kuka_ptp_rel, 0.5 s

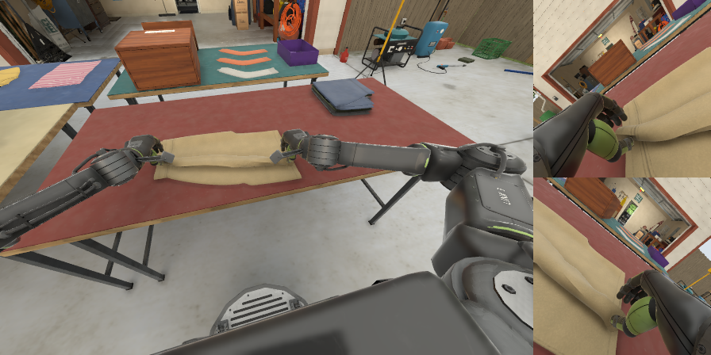R joints 73 57 -83 124 -155 70 -103, 521 -196 827, 33 1 -94, 94 1 33, 30, tips 15 25 125, 21 70 127, 3 70 126, -13 71 123, -28 73 110. L joints 71 52 -80 105 19 -56 73, 617 228 825, 44 1 -90, -90 -1 -44, 30, tips 15 -25 124, 21 -71 126, 5 -69 125, -13 -72 123, -29 -74 110. Torso joints 279. Base. Head -14 50. Camera 97 -19 1244, 62 -16 -77, -24 -97 0

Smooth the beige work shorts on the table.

R: PTP_REL {A1 1.33, A2 -0.38, A3 0.22, A4 -0.69, A5 5.51, A6 1.14, A7 -2.27}
R: GRIP(45.3)
R: SET_thumb({thumb_x 0.2, thumb_y 2.7, thumb_z -0.2})
R: SET_index({index_x 0.3, index_y 0.3, index_z -0.6})
R: SET_middle({middle_x -0.1, middle_y 2.9, middle_z 0.5})
R: SET_ring({ring_x -0.3, ring_y 1.3, ring_z -0.6})
R: SET_little({little_x 0.6, little_y 4.3, little_z -0.7})
L: PTP_REL {A1 3.27, A2 -0.41, A3 -1.37, A4 -1.15, A5 9.06, A6 -1.70, A7 -4.37}
L: GRIP(46.1)
L: SET_thumb({thumb_x 0.0, thumb_y -1.2, thumb_z 0.8})
L: SET_index({index_x 0.2, index_y 1.0, index_z 0.4})
L: SET_middle({middle_x -0.4, middle_y -3.1, middle_z 0.0})
L: SET_ring({ring_x 0.2, ring_y -1.9, ring_z -0.4})
L: SET_little({little_x 1.5, little_y -3.1, little_z -0.2})
